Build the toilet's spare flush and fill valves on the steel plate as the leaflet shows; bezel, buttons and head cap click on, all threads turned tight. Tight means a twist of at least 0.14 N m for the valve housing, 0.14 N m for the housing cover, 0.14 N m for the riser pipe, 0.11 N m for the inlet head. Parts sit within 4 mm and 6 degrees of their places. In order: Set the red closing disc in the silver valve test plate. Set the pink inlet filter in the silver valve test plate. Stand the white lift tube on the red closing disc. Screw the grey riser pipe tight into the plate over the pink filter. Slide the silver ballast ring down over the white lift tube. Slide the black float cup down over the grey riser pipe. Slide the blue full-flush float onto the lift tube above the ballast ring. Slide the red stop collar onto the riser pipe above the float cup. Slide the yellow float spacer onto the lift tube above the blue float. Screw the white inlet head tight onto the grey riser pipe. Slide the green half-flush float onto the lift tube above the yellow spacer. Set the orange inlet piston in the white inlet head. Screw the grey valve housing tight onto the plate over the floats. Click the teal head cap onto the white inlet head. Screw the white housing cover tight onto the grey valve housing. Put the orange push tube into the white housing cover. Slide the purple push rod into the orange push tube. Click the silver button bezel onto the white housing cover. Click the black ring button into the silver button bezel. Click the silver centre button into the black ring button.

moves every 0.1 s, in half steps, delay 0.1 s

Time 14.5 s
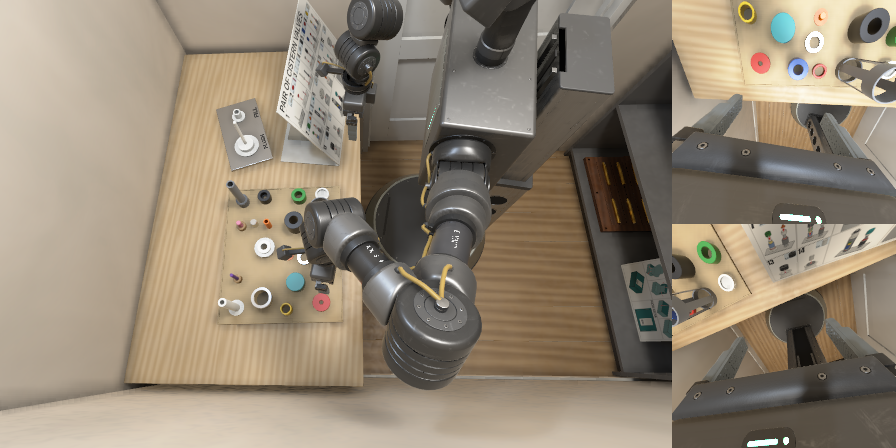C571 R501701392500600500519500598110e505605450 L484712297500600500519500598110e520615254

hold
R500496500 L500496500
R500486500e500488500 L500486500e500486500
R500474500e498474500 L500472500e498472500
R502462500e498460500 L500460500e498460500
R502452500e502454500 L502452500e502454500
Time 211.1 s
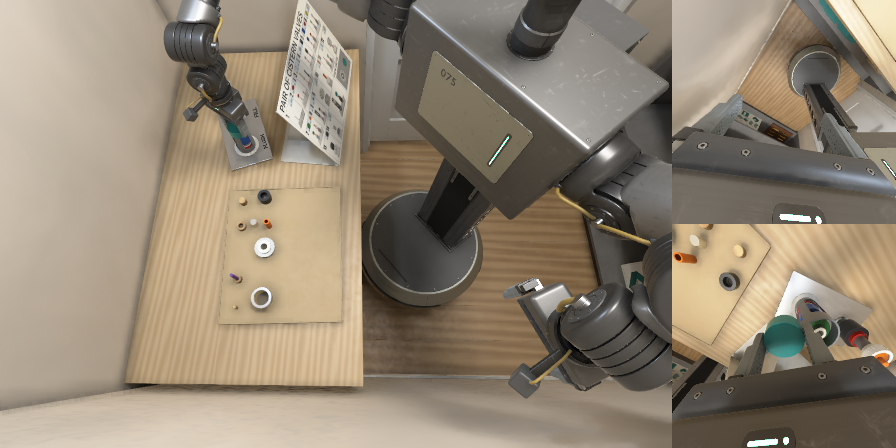C571 R418712397501600500419501559051e436622448 L564645256508599507459497591110e622558244

R460476605
R460482605
R458486605
R461494599
R465504588
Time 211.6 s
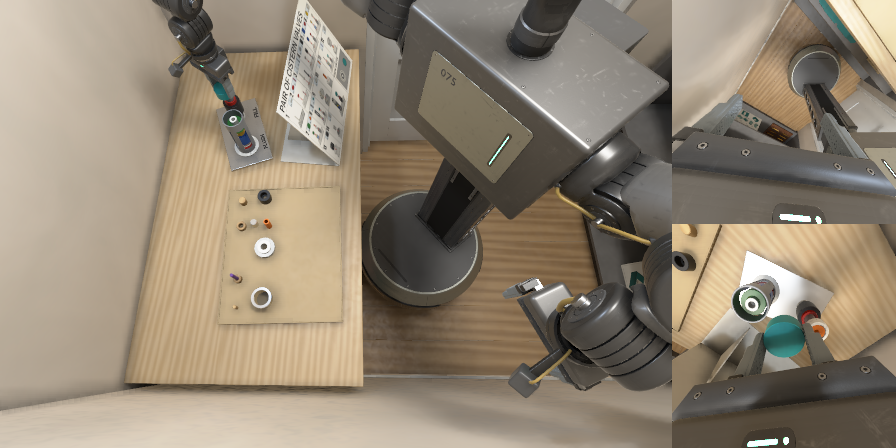C571 R407707425501600499419501559051e448626466 L564645256508599507459497591110e622558244

R475516562
R488520532
R494514510
hold
hold
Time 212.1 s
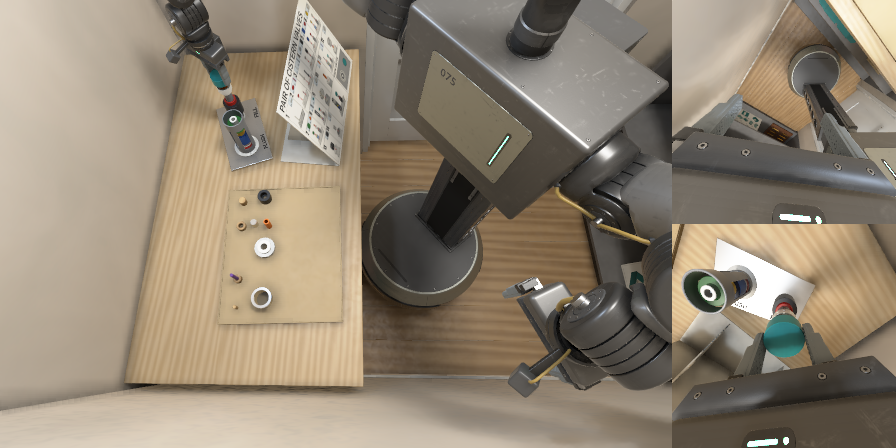C571 R403710437500600500419500559051e451628470 L564645256508599507459497591110e622558244

hold
hold
R500504500
R498510500
R498516498
R500520498
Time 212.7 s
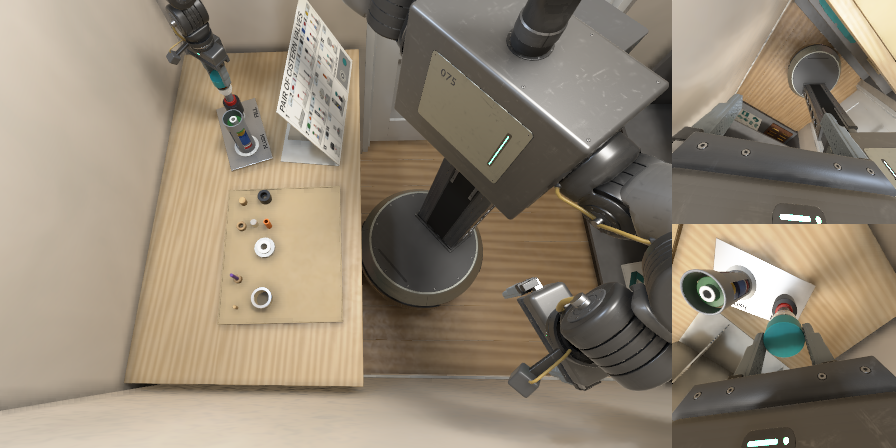C571 R403711437500600500419500559051e450628469 L564645256508599507459497591110e622558244

R500524500
R500524502
R500520502
R500514500
R500514500
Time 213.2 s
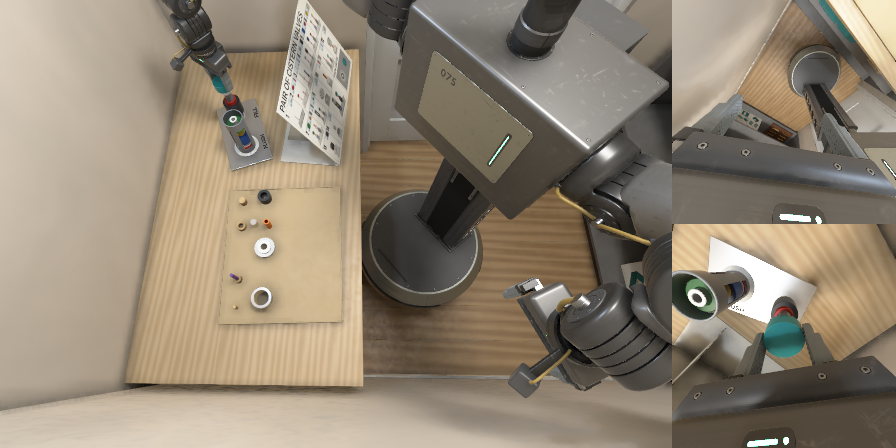C571 R403717436500600500419500559051e450629468 L564645256508599507459497591110e622558244

R500516500
R500518500
R500516500
R500512500
R500506500
R500502500
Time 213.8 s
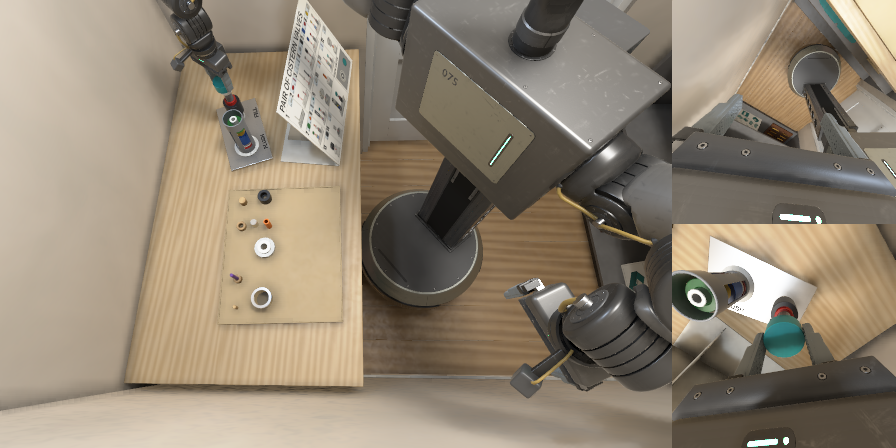C571 R403717436500600500419500559051e449629468 L564645256508599507459497591110e622558244

R500496500
hold
hold
hold
R500496500500500502513
hold
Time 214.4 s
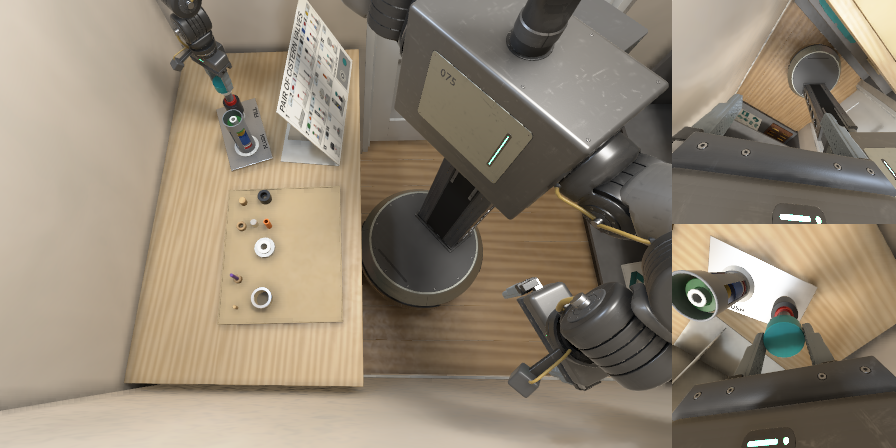C571 R403717436500600500419500559051e450629468 L564645256508599507459497591110e622558244

hold
hold
hold
hold
R500490500
R500474500
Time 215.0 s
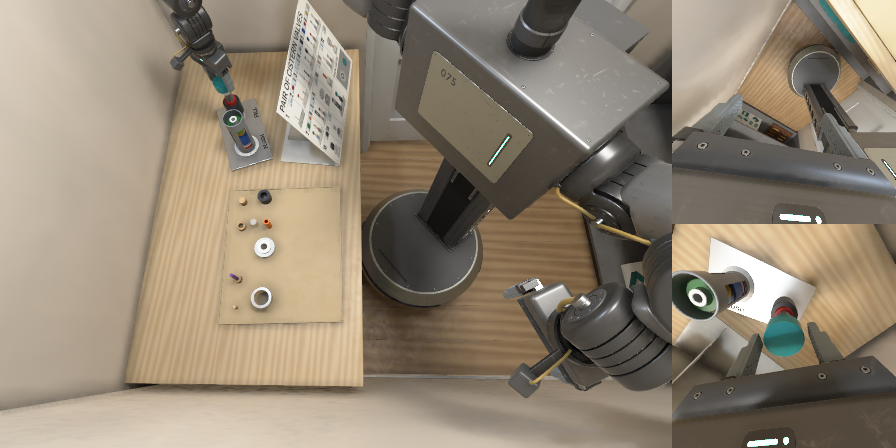C571 R403716436500600500419500559064e450629469 L564645256508599507459497591110e622558244

R504460488
R508456472e494482492 Le498500500
R515466444500494498509
R521486414500482498500
R527506396502470500500
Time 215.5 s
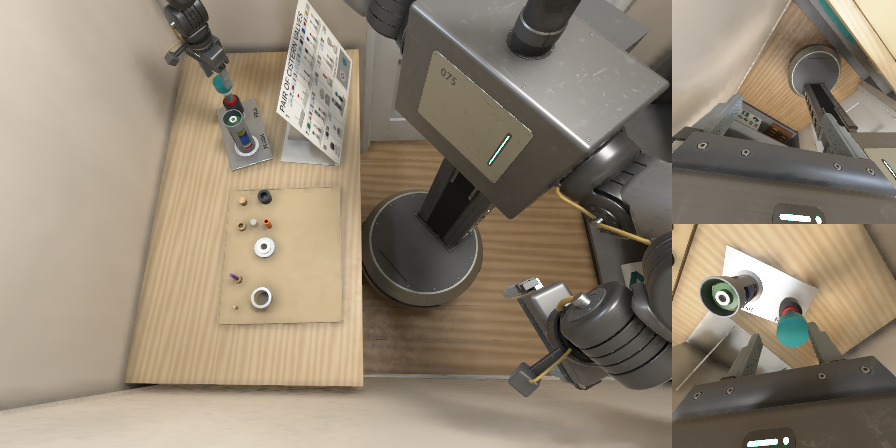C571 R404707430500600500419500558064e449626468 L564645256508599507459497591110e622558244

R528518392500462500500
R530524390500454500500
R530528392500450500500
R528532392498446498500e457490421
R528534394498442498500e459492415
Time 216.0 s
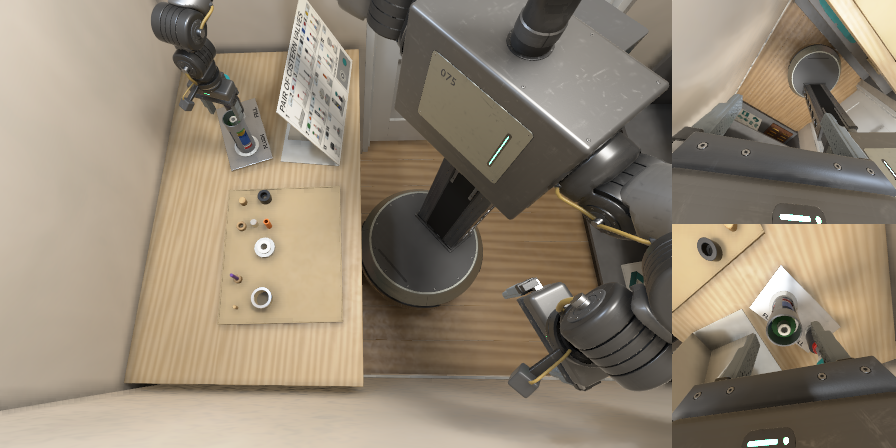C571 R412712403499600501403499526073e438623452 L564645256508599507459497591110e622558244

R527534394500440500500e461502407
R527536394500438500500e465506406
R527538394498438500500e471512400
R527538396498438500500e477514396
R527540398498438500500e484516392
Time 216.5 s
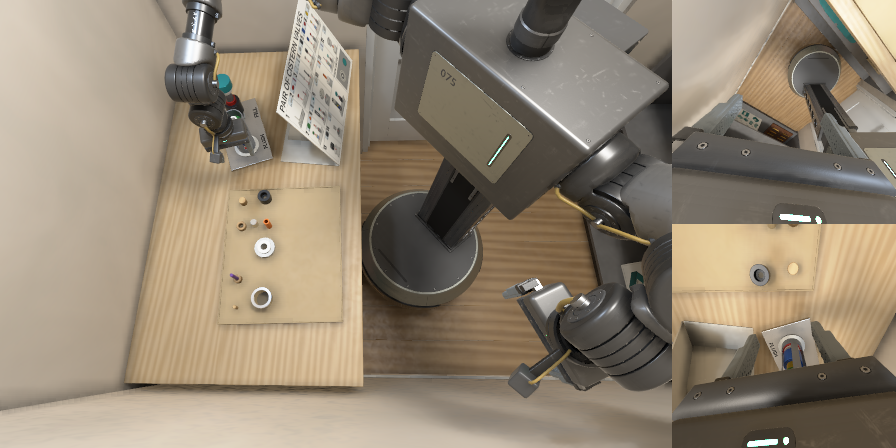C571 R419721375500600501404500471073e429623427 L564645256508599507459497591110e622558244

R525540398500440500500
R525542396500444500500
R527544396498446500500
R527544398498450500500
R527544400500456500500
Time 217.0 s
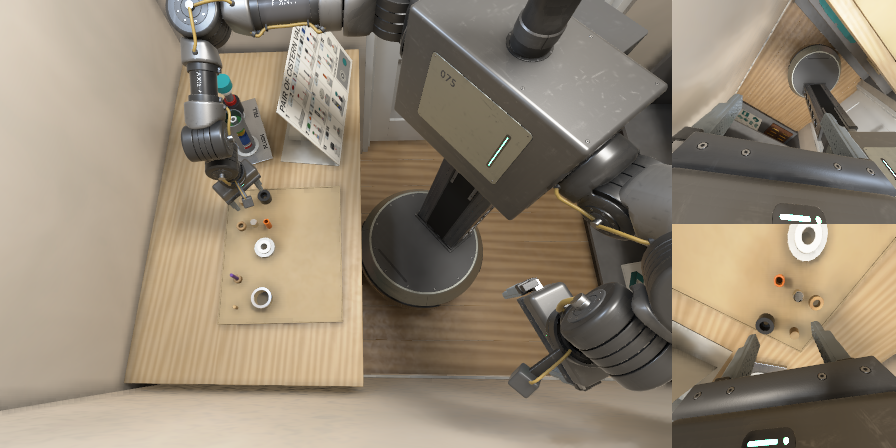C571 R426732348500600501432501426073e426629398 L564645256508599507459497591110e622559245

R525544404500464500500
R523542408498472502500e527528404
R519536426498482502500
R513524452
R506516478500498500500
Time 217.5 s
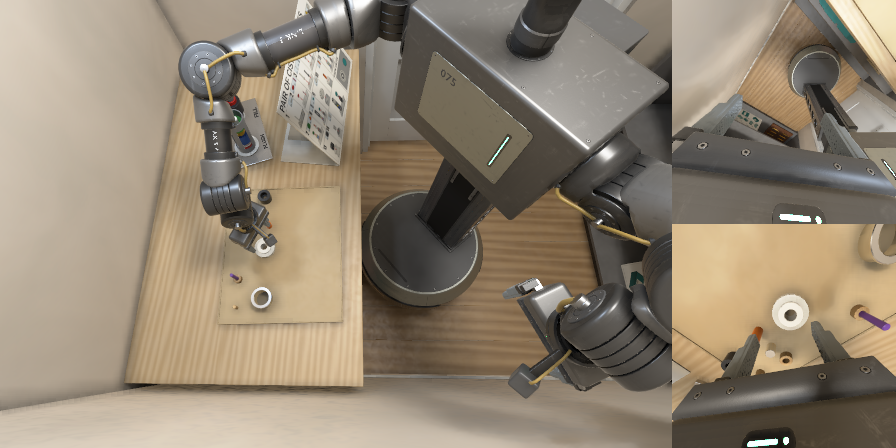C571 R432743324500600500458500409073e432637373 L564645256508599507459497591110e622558244

R500504492
R500502500
hold
hold
R500510500
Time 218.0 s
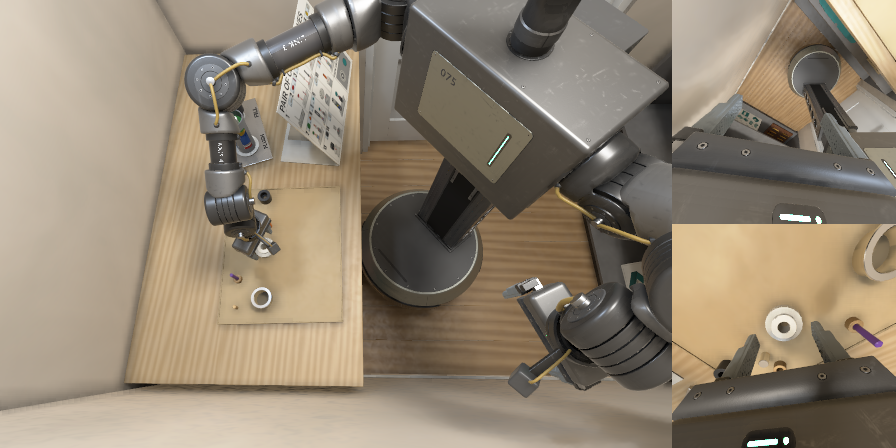C571 R433746321500600500459500409073e434639369 L564645256508599507459497591110e622558244

R498524502
R500538504
R500544502
R500536500
R500522498
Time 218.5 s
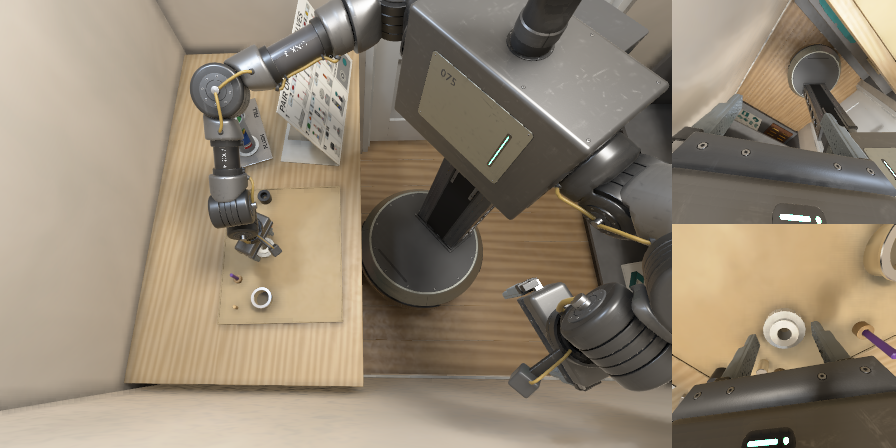C571 R433753321500600501458501409073e435644369 L564645256508599507459497591110e622558244

R500510500
hold
hold
R500498500498500500474
hold
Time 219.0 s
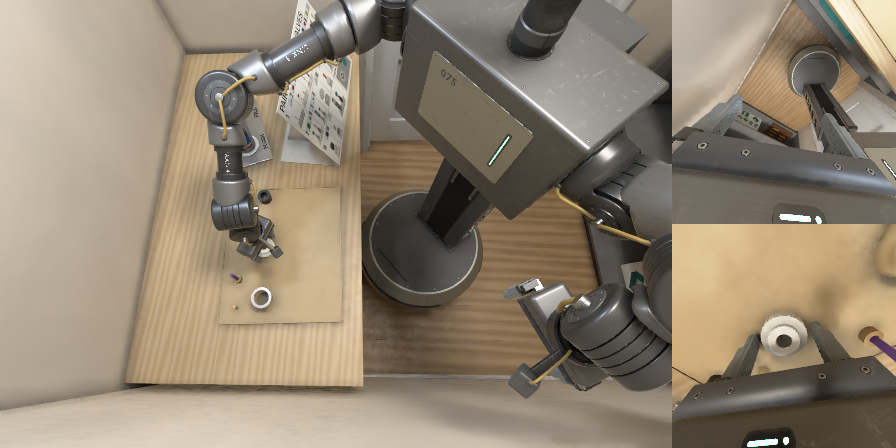C571 R433756321500600500458500409073e436647368 L564645256508599507459497591110e622558244

R500500500
hold
hold
hold
R500482500
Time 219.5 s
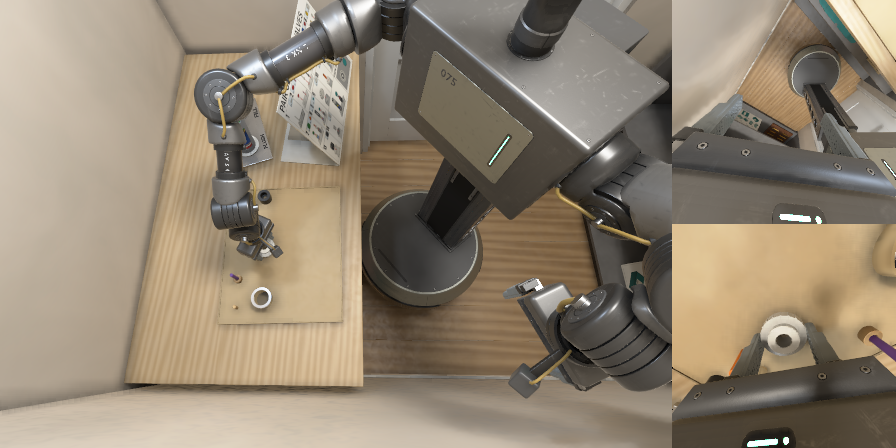C571 R433756321500600500458500409058e435647369 L564645256508599507459497591110e622558244

R500460502
R498430508500498500500
R498408520502492500500e482428530
R491404542502478500500e479416546
R485412564500464500500
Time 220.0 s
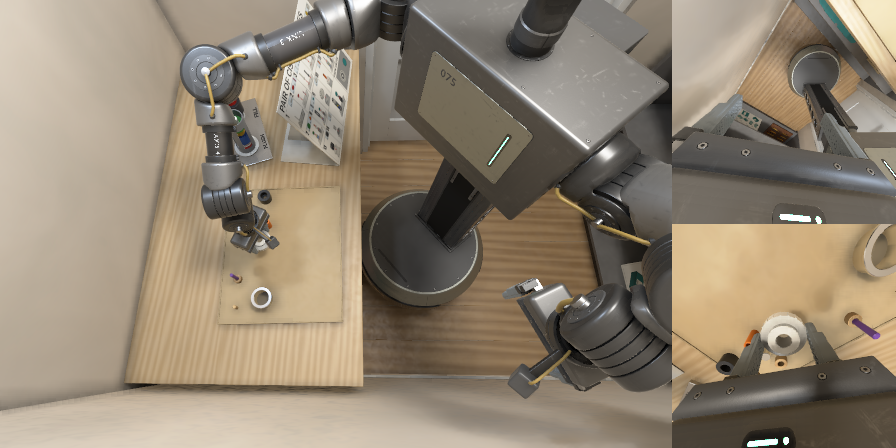C571 R432740324499600500462499407057e432637373 L564645256508599507459497591110e622558244

R481426582500454498500
R481438590502446498500
R479446598502438498500e487462602
R477454600500434500500
R477460604500432500500e498482610
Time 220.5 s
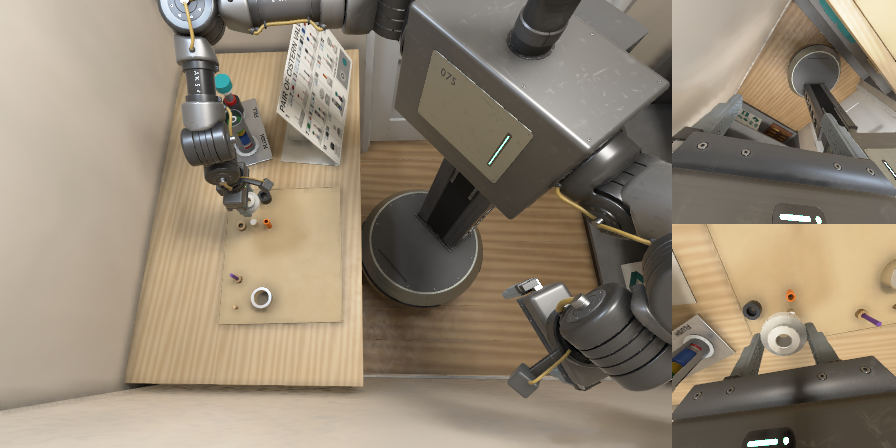C571 R427723346500600500509500400057e427620395 L564645256508599507459497591110e622558244

R475464606502430500500e502488614
R476472606502428500500e510488606
R474476606500428500500e516496606
R476480608502432500500e522508610
R474480610502436500500e528504608
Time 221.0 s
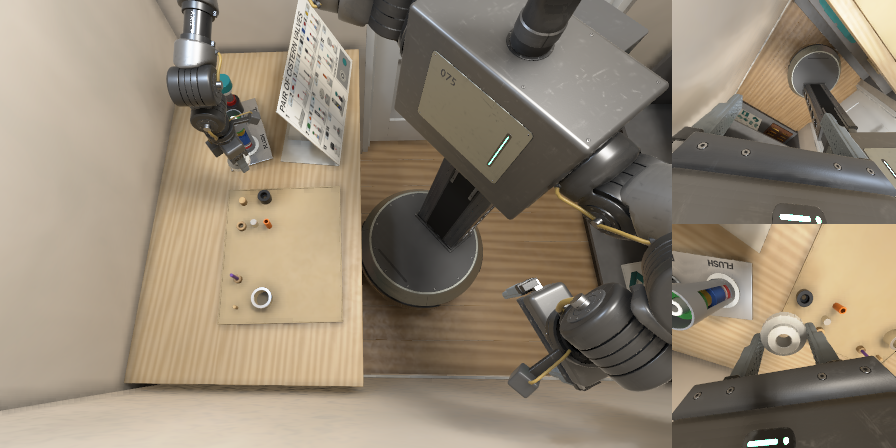C571 R420714374500600500567500426057e429617424 L564645256508599507459497591110e622558244

R476488610502442500500
R474490606500446500500
R477498602500456500500
R479506590500468500500
R485512562502484500500
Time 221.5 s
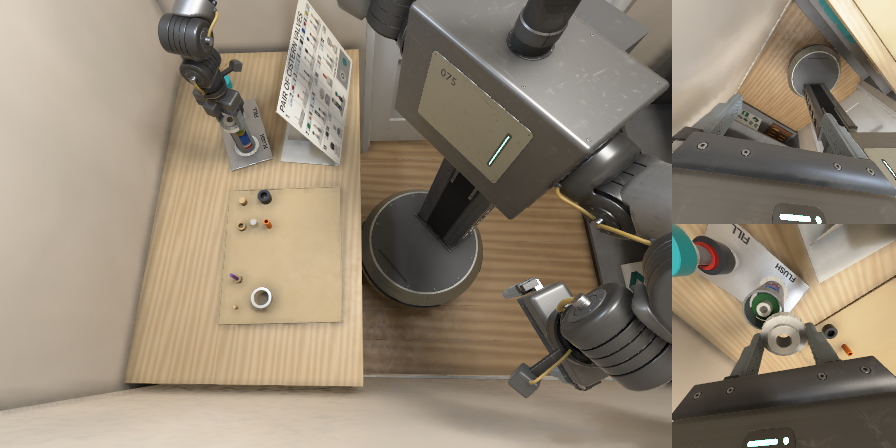C571 R414712401500600499593500464057e438619450 L564645256508599507459497591110e622558244

R492516534
R498510512
R500504502
hold
hold
